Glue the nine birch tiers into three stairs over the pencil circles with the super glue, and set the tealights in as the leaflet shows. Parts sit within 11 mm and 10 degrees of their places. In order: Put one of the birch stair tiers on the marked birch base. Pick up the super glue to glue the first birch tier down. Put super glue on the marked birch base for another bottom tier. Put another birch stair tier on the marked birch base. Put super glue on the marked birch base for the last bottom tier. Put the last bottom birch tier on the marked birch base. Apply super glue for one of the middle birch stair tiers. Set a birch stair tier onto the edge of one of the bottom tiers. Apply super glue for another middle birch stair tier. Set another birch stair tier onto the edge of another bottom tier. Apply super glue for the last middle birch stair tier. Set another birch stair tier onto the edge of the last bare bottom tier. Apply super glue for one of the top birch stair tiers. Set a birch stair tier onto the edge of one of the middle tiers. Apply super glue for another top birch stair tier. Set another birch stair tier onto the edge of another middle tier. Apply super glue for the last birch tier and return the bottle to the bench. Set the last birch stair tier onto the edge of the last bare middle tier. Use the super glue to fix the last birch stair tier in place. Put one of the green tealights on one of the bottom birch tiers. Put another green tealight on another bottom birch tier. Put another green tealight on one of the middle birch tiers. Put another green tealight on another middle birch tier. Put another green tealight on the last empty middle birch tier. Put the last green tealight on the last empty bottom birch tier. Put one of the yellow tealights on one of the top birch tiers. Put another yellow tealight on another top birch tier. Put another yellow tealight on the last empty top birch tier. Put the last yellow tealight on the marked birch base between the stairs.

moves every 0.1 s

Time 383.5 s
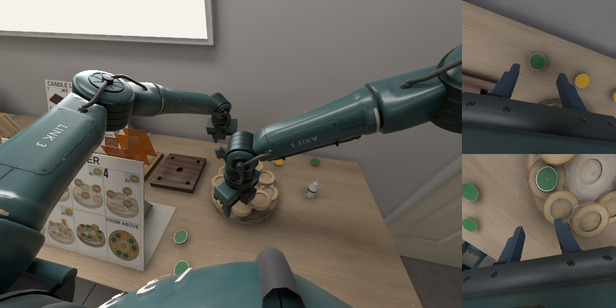C542 R501606317494600506570500572049e569515299 L490614398503593537600500491062e444535324 E512542

L501527513501500500500
L500514508
L501506504
hold
hold
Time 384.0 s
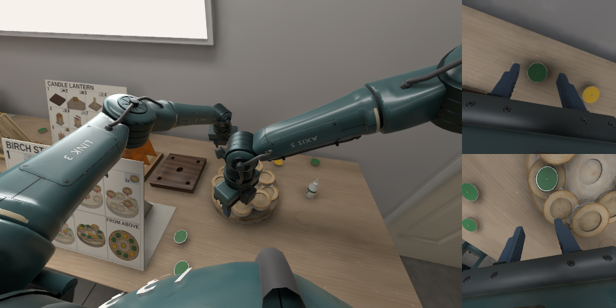C542 R501606317494600506570500572049e569515299 L491622402503593537600500491062e449543324 E512542

hold
L499509500
L500519500
L501522499
L501517500
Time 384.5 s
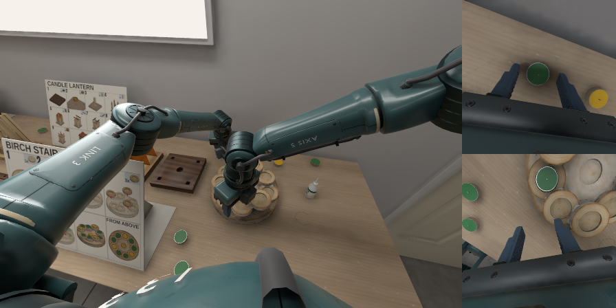C542 R501606317494600506570500572049e569515299 L491628401503593537600500491062e451547324 E512542

L499509500
L500504500
hold
L500500500500500500463
hold
